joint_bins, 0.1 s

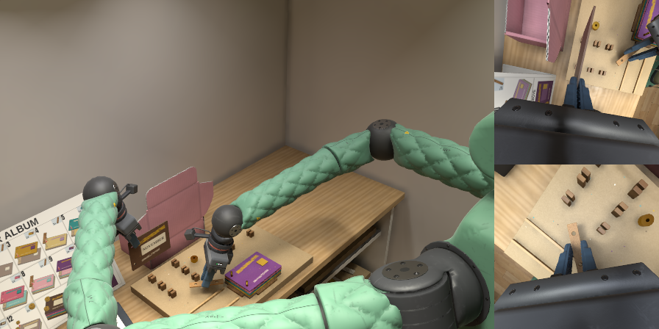R joints 87 -1 -105 86 -101 56 22, 698 360 891, 12 32 -94, 94 -35 0, 17. L joints 68 66 -65 90 -84 81 -52, 819 513 1008, 10 -33 -94, -95 -30 0, 2. Torso joints 717. Camera -368 818 1942, 75 -42 -51, -50 -87 -2

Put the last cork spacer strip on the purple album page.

131 128 126 132 123 130 149 0 128 128 128 128 128 128 128 0 127
